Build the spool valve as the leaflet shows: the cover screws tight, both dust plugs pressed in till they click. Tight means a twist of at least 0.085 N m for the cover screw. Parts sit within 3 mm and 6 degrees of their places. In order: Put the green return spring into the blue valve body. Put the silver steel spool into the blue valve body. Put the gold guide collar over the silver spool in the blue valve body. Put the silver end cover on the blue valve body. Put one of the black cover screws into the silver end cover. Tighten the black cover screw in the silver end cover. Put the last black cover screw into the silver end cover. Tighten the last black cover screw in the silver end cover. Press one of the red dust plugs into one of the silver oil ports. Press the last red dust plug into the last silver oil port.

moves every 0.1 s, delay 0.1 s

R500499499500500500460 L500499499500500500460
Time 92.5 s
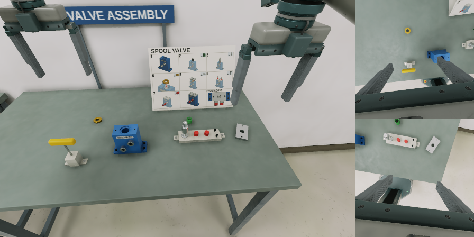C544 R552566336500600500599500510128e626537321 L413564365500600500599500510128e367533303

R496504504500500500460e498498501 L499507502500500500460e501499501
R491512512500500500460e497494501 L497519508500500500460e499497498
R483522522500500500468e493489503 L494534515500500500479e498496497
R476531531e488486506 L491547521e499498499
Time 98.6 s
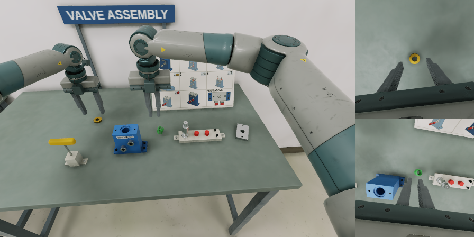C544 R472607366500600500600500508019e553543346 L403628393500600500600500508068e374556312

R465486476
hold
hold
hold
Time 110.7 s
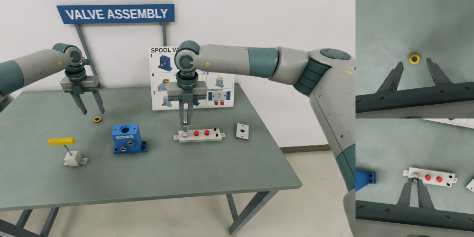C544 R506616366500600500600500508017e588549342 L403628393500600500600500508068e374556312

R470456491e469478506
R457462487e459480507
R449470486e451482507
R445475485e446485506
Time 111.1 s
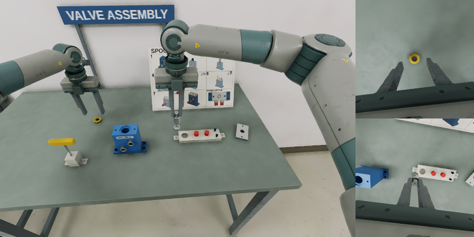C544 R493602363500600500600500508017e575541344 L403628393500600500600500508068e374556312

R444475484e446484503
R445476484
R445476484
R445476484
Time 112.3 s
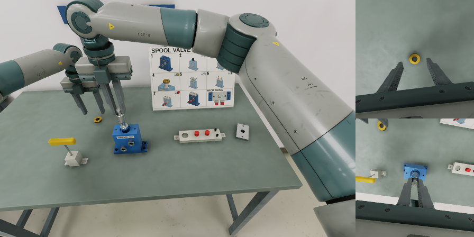C544 R451591352500600500600500508017e535533341 L403628393500600500600500508068e375556312

hold
hold
hold
R503498499
hold
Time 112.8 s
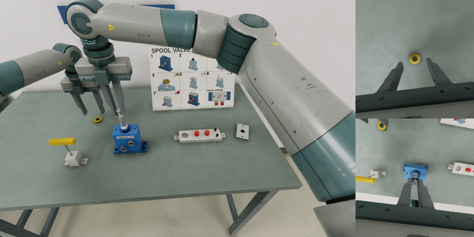C544 R451591352500600500600500508017e535533342 L403628393500600500600500508068e375556312

hold
hold
hold
R501500499
R501502499
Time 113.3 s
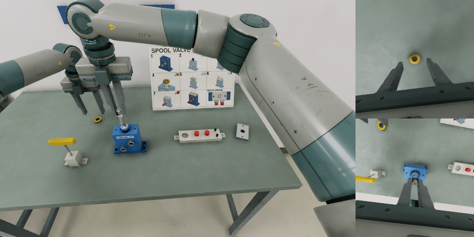C544 R451591352500600500600500508017e535533342 L403628393500600500600500508068e375556312

R502504499
R502504499
R502505499
R501505499
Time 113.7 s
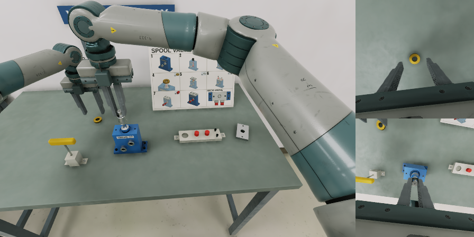C544 R451593352500600500600500508017e536534342 L403628393500600500600500508068e375556312

R501505499
R501504499
R501504498
R501505498
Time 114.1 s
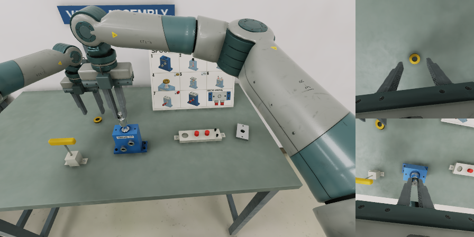C544 R451596352500600500600500508017e536536342 L403628393500600500600500508068e375556312

R501505499
R502505499
R502505499
R501505499
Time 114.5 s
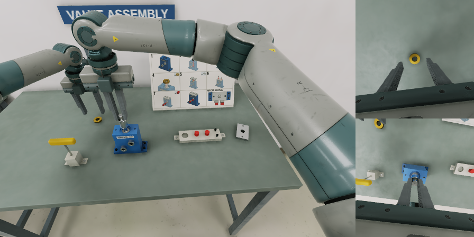C544 R451598352500600500600500508017e536537342 L403628393500600500600500508068e375556312

R501505499
R501505499
R501505498
R501505498
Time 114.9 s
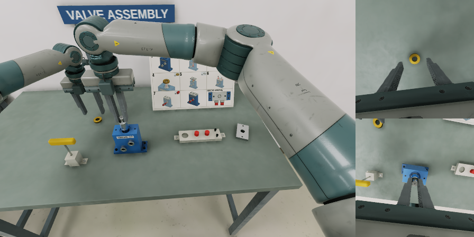C544 R451601352500600500600500508017e536539343 L403628393500600500600500508068e375556312

R502505499
R502505499
R502504499
R501504499
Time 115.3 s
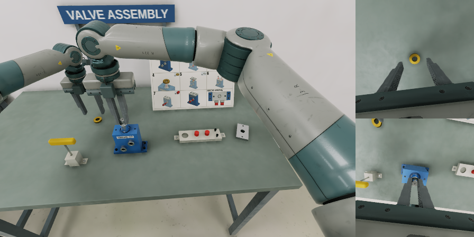C544 R451603352500600500600500508017e536540343 L403628393500600500600500508068e375556312

R501505499
R501505499
R501505499
R501505499
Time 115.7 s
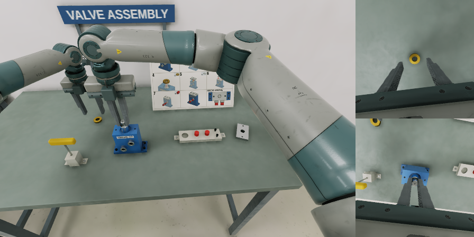C544 R451605352500600500600500508017e536541343 L403628393500600500600500508068e375556312

R501505499
R501505499
R501505499
R501505498
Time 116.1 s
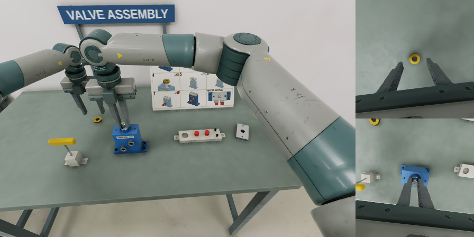C544 R451608352500600500600500508017e536543343 L403628393500600500600500508068e375556312

R501505498
R501505499
R501505499
R501505499
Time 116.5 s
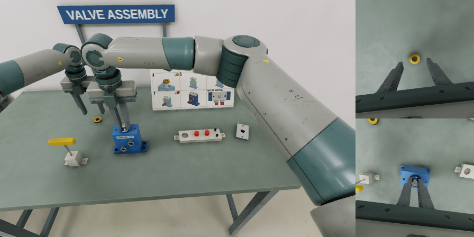C544 R451610352500600500600500508017e536544343 L403628393500600500600500508068e375556312

R501503499
R501501499
hold
hold
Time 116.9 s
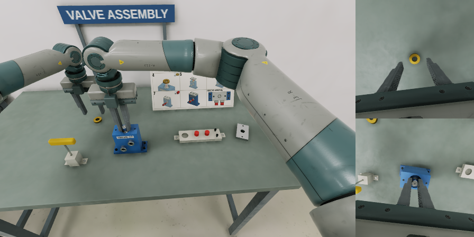C544 R451611352500600500600500508017e536545343 L403628393500600500600500508068e375556312

R501499499500500500514
R501499499500500500511
hold
hold
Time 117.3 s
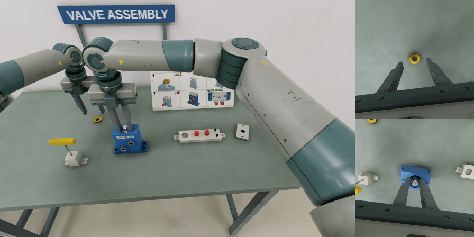C544 R451611352500600500600500508028e536545344 L403628393500600500600500508068e375556312

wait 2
R502486498500500500540 L501508499
R505474499500501500540 L501517499
R521471502500502500540 L501524499
R540480506500504500513 L501523500
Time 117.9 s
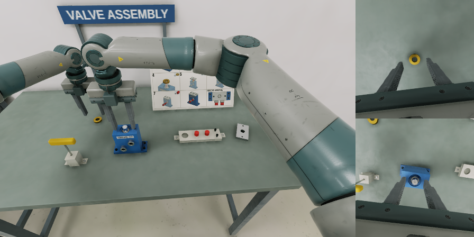C544 R452606352500600500600500507077e538541343 L403632393500600500600500508068e375559312

R556493509500505500500 L501519500
R563501510500506500500 L502515500
R565507510500506500500 L501509499
R565508510500506500500
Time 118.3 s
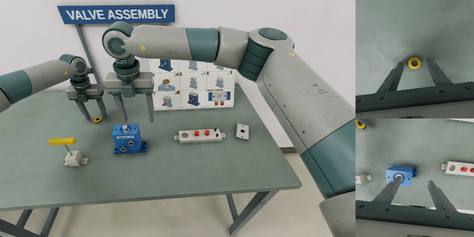C544 R470604356500600500600500501080e557541346 L403639393500600500600500508068e375562312

R565508510500506500500e560505497
R565508510500506500500
R565508510499506500500
R565509510499506499500
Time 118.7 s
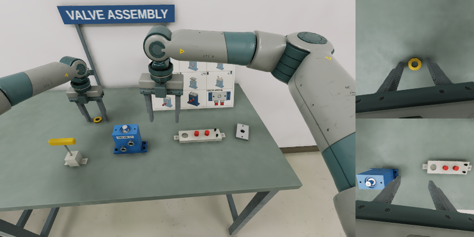C544 R492607360499600501600501494080e579543344 L403640393500600500600500508068e375562312

R566508510499507499500
R565508510500507499500
R565508510500506500500
R565508510500506500500
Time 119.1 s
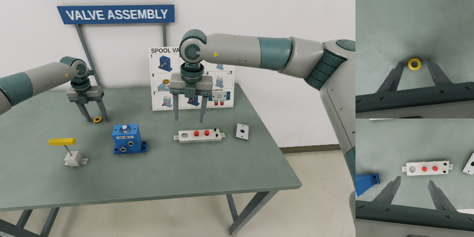C544 R515610364500600500599500486080e599546338 L403640393500600500600500508068e375562312

R565508510500506500500e548506477
R565508510500506499500e545505476
R565508510500506499500e542506475
R564508510500506499500e540507474
